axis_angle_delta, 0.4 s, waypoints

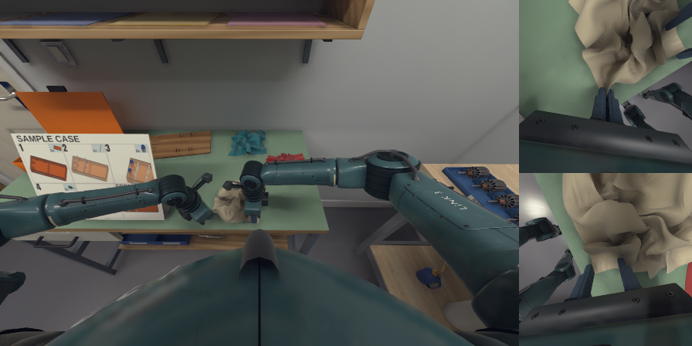R 414 17 20, 0 0 -100, 100 -6 0, 43. L 403 175 31, 20 -18 -96, -71 -70 -2, 3. Base. Head 0 48. Camera 108 0 575, 67 0 -74, 0 -100 0

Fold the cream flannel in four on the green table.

right position: 0.0 0.0 -0.7
left gripper: 0.2
base: 0.0 0.0 0.0
head: 0.1 0.0
